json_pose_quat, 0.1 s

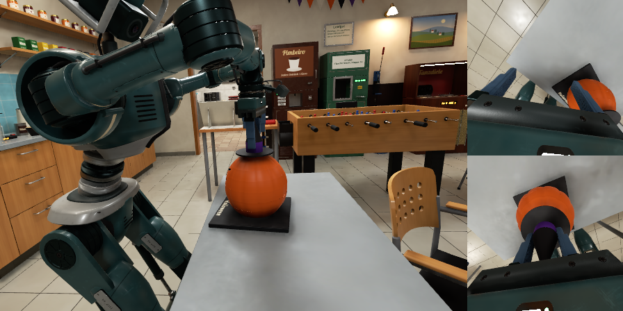R 395 0 212, 0 1 -100, -25 -97 -2, 44. L 389 251 220, 0 1 -100, 50 -86 -1, 110. Base. Camera 410 -699 350, -10 97 -24, 99 9 -6
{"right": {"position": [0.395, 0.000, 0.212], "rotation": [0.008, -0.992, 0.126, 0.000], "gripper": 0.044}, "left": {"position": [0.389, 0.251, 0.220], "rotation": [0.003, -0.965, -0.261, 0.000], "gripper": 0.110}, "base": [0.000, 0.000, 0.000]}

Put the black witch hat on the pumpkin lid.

{"right": {"position": [0.395, 0.000, 0.203], "gripper": 0.036}}
